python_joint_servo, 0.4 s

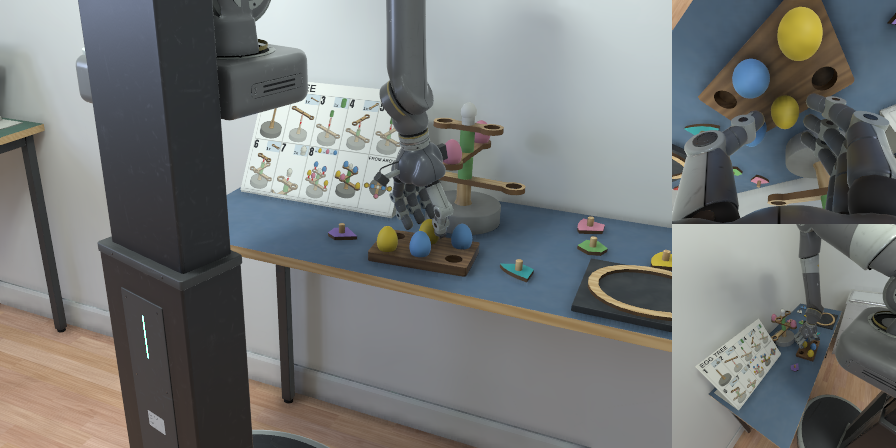R joints 7 59 -12 127 -17 -24 -51, 450 -141 68, 21 -9 -97, 38 92 0, 54, tips 0 -39 176, 30 37 178, 0 38 178, -30 37 178. Torso joints 935. Base. Camera -738 -926 668, 69 61 -39, 66 -75 -1
arm.servo_j([0.122, 1.030, -0.204, 2.223, -0.289, -0.413, -0.895])
arm.gripper.move(0.054)
arm.move_thumb(0.000, -0.039, 0.176)
arm.move_index(0.030, 0.037, 0.178)
arm.move_middle(0.000, 0.038, 0.178)
arm.move_ring(-0.030, 0.037, 0.178)
torso.move(0.935)
base.move(0.000, 0.000, 0.000)

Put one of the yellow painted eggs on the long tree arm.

arm.servo_j([0.130, 1.081, -0.192, 2.191, -0.246, -0.429, -0.918])
torso.move(0.936)
